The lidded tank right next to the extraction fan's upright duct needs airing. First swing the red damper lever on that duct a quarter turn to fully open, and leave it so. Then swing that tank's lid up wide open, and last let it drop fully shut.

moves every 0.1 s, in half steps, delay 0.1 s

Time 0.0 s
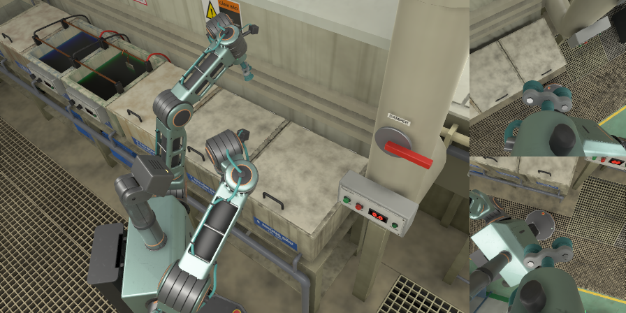C550 R467720410500598519598504480040e442709338 L479721522535594497511493401040e424707473

hold
L512498500504502501500
R500500500 L535494501510504500500e517506505
L565492500516508501500e528510510
L589488498525512502500e552516506
L604486493528514500500
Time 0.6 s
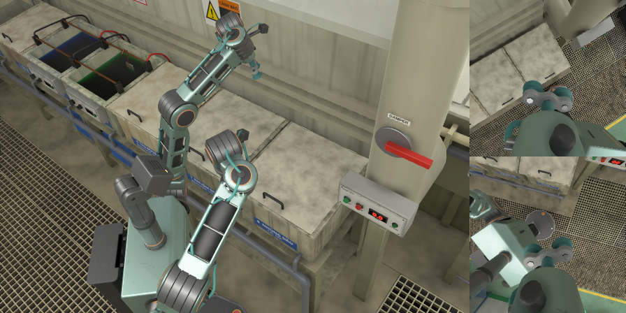C550 R466720411500598519598504480040e442709338 L491719522533594506505505400040e431709474

L611484484528514496500
L609486474525514492500
L606488465525514490500
L600488456520514489500
L597490446516514487500
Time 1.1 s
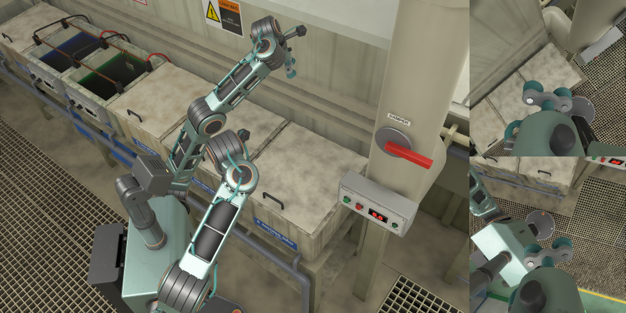C550 R467720411500598519598504480040e442709338 L519715515540589522493526404040e451719472

L594492440514514486500
L590494433510514486500
L586498427506514489500
L583500424504512489500e535532478
L580502420502512489500e521520476
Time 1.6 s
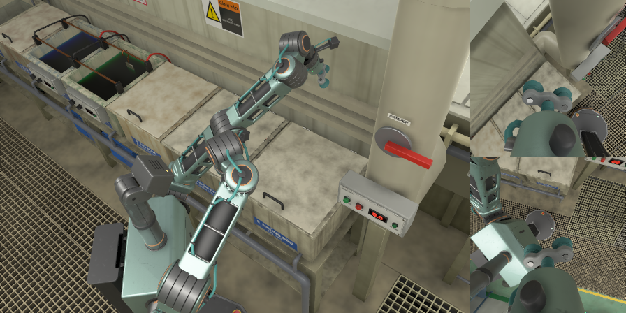C550 R467720410500598519598504480040e442709338 L543715497550583524485536408040e464729468

L576504419500512488500e515514479
L574508419498512486500e515514481
L576512417495514485500e518518485
L576516417495514483500e518520487
L576522417493512481500e520524487
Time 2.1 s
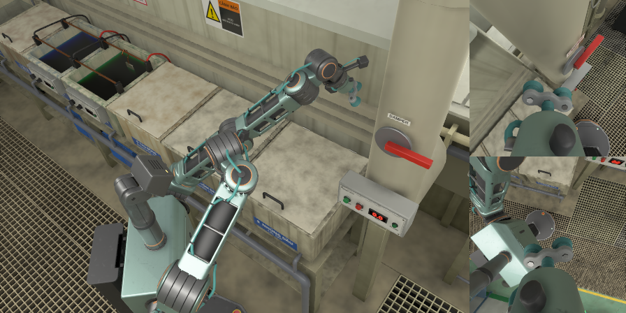C550 R466720410500598519598504480040e442709338 L562718476562577517479537409040e469733463

L572528418491512479500e518520483
L570532418489512480500e517522479
L570538420488508478500e514520471
L571540426490506473500e513520469
L576548431489502471500e517530469
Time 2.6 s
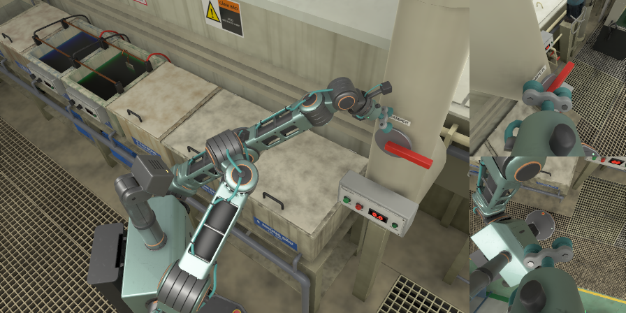C550 R466720410500598519598504480040e442709338 L581727455576565505478533408040e473739457

L579552437489498469500e524540470
L581558447489494467500e525544470
L577566451491490467500
L567572461493484471500
L551570476494478477500
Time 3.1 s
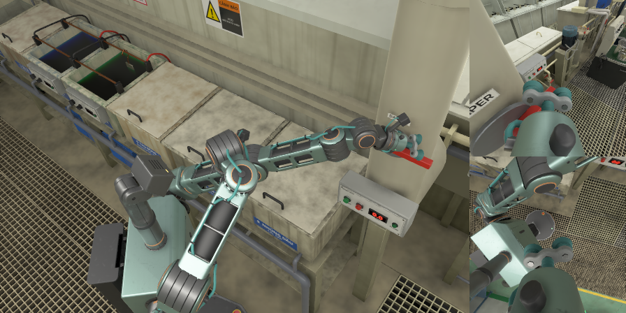C550 R467720411500598519598504480040e442709338 L600743442590542506493528404040e481753449

L532568487494482487500e517548477
L517570493494490499500e506524487
L504568499495496507500e505516495
L494574503496502515500e503504506
L489578508497502519500e495478521
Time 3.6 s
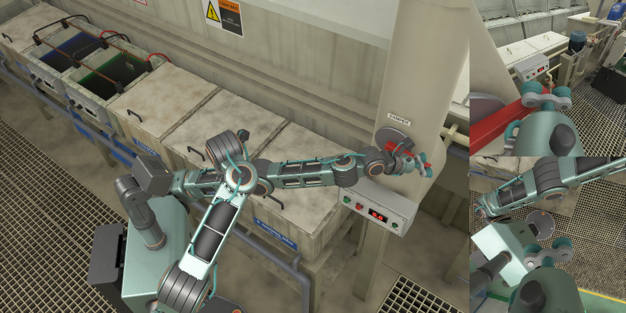C550 R466720410500598519598504480040e442709338 L605761440590542511501524403040e483761446

L484576513499500518500e489460532
L476570516503500518500
L467564520505498517500
L461556524506498515500
L459552533508498515500
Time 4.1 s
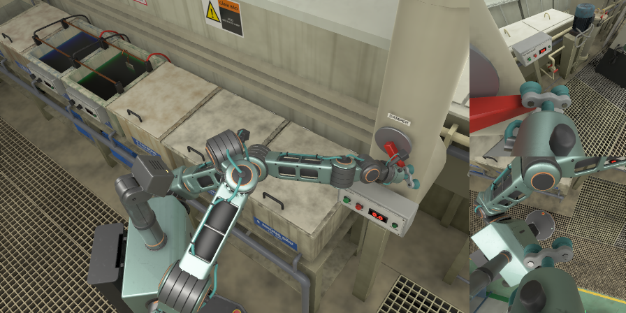C550 R467720410500598519598504480040e442710338 L598779444583555513498527404040e480750455

L460542539508500513500
L462532539508500511500
L465524536508500509500
L471516531505500507500
L478510526
